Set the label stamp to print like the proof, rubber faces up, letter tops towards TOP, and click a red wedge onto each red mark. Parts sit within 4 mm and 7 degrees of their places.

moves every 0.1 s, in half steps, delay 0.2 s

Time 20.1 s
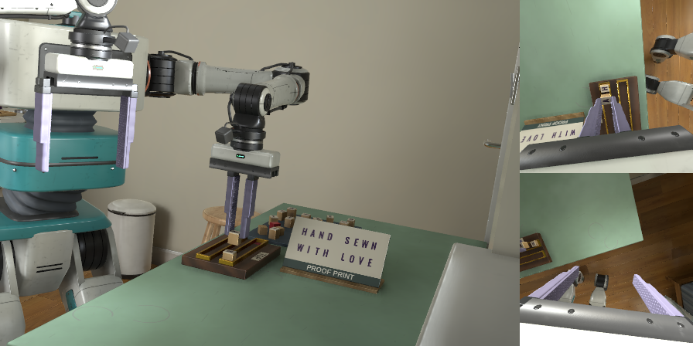C510 R432547502500600500427500432128e361490479 L496584557500600500407500538021e517509628

hold
hold
hold
L500508500
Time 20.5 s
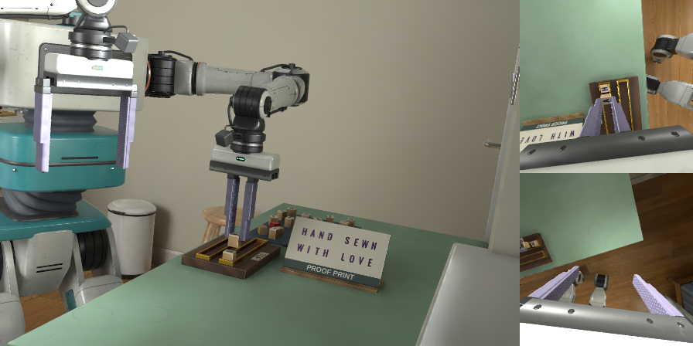C510 R432547502500600500426500432128e361490479 L496584557500600500407500537021e517509628

L500516500
L500522500498500499500
L500522500
L499520497
L498518496
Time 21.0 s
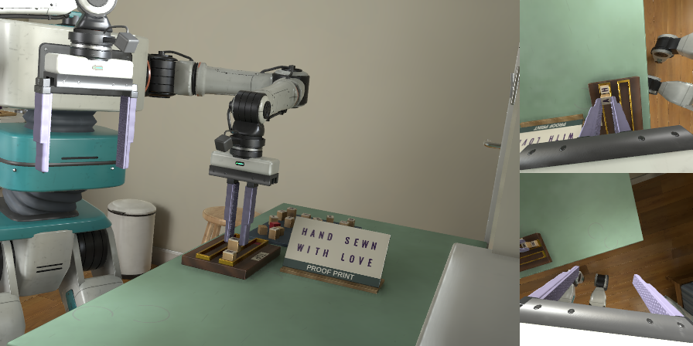C510 R432547502500600500426500432128e361490479 L496588557500600500407500537021e517511628

L499514497
L499510497
hold
hold
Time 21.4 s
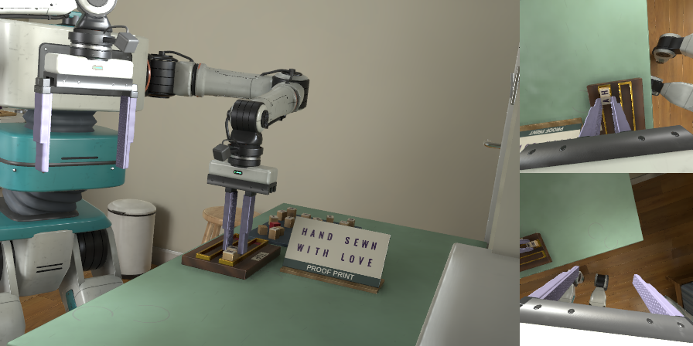C510 R432547502500600500426500432128e361490479 L495592556500600500407500538021e517513627

hold
L500500500500500500510
L500500500500500500509
hold
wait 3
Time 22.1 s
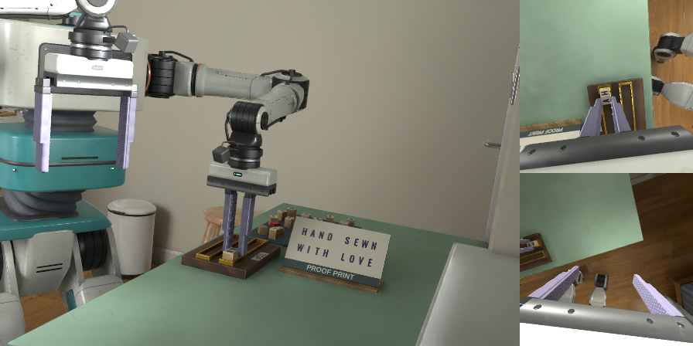C510 R432547502500600500426500432128e361490479 L495592556500600500407500538030e517513627

L500492500
L500480500
L502466504
L505458511500498500500
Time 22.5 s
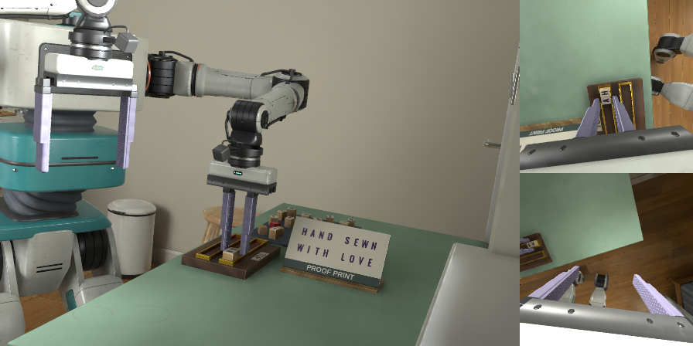C510 R432547502500600500426500432128e361490479 L495590556500600500407500537030e517512627

L516466530500494500500
L533484558500488500500e500486568
L548496586500484500500
L558500604502480501500
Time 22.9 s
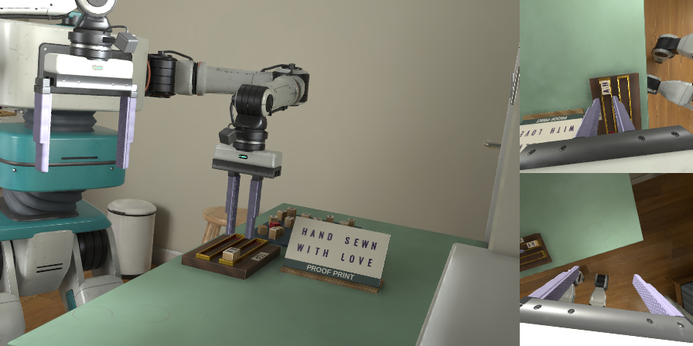C510 R432547502500600500426500432128e361490479 L499583563501600499406501533030e518509636

L563500615502478501500
L563500617502478501500
L563500615500478500500
L564500616501478498500
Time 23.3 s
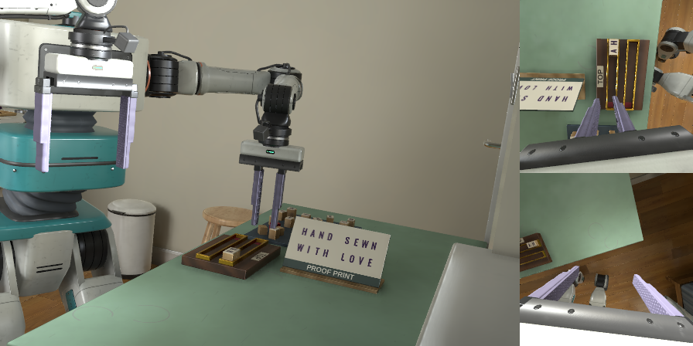C510 R432547502500600500426500432128e361490479 L513583588500600499402500517030e512511663

L564502616503478499500
L564504613503478499500
L556508600501480498500
L543512579501484498500
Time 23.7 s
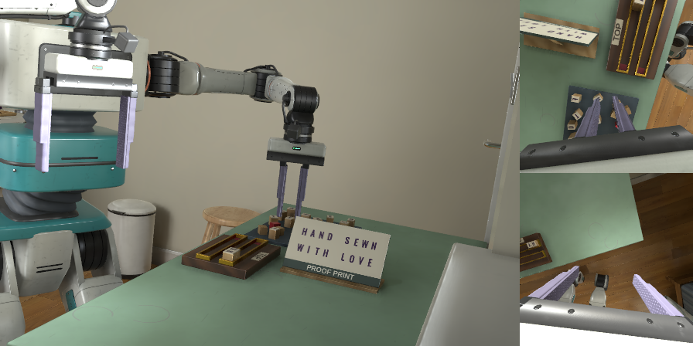C510 R432547502500600500426500432128e361490479 L527583613500600499400500500030e500513683

L529514551502490501500
L515516524
L504516508501498498500
L502516501
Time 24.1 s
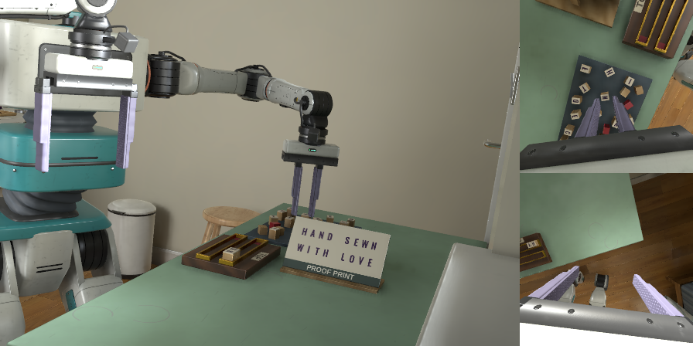C510 R432547502500600500426500432128e361490479 L534587625499600500400499492030e495513689

L500512500
L500510500
hold
hold
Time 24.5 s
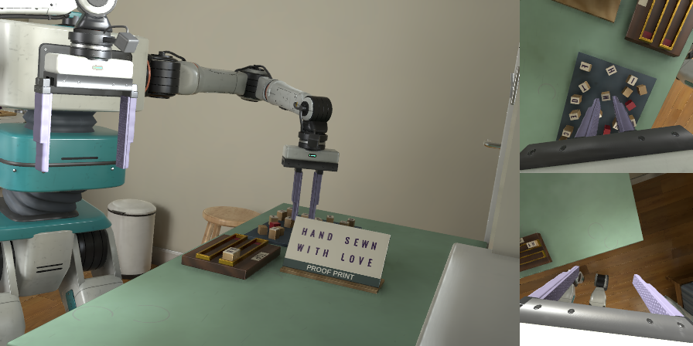C510 R432547502500600500426500432128e361490479 L534589626500600500400500492030e495513689

hold
L501510498
L501520498
L500524500
